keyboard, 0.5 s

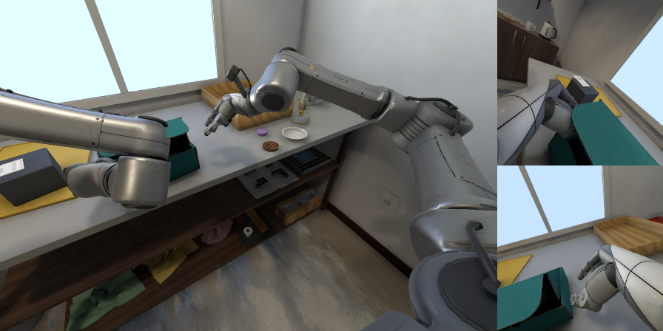R -113 261 509, -72 68 -10, -12 2 99, 19, tips 15 26 135, 16 75 136, 7 47 80, -11 43 71. L -343 291 370, -35 42 84, 92 0 38, 0, tips 17 -42 134, 18 -58 135, 7 -49 69, -11 -46 61. Base. Head -22 38. Camera 393, 0 62 78, 100 0 0

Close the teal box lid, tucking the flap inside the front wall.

R> a4 r26 w4 k3 q10 z29 thumb -3 -17 -1 index 0 18 -1
